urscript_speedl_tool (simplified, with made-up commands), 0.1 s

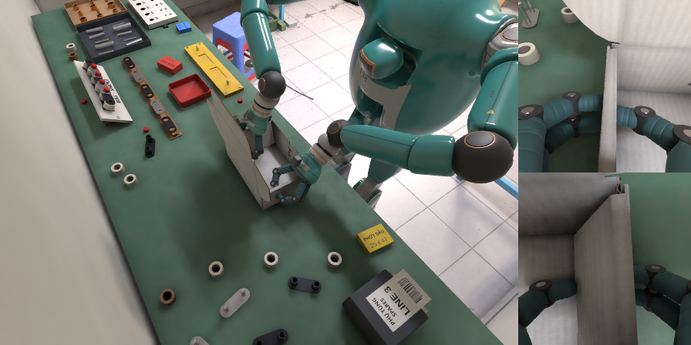R -51 741 614, -35 92 -14, -48 -5 87, 39, tips 0 -35 130, 12 22 131, -12 22 130. L 45 716 421, -67 61 -42, -51 3 86, 4, tips 0 14 129, 12 -7 131, -12 -7 131. Base. Camera 751, 0 82 57, 100 1 0

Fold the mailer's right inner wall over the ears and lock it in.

right: speedl(in_tool([-0.006, 0.003, -0.007, 0.17, 0.03, -0.01]), a=5)
right: rq_move(186)
right: set_thumb([0.000, 0.000, 0.000])
right: set_index([0.000, -0.015, 0.000])
right: set_middle([0.000, -0.015, 0.000])
left: speedl(in_tool([0.000, 0.000, 0.000, 0.00, 0.00, 0.00]), a=5)
left: rq_move(255)
left: set_thumb([0.000, 0.000, 0.000])
left: set_index([0.000, 0.000, 0.000])
left: set_middle([0.000, 0.000, 0.000])
set_base([0.000, 0.000, 0.00])
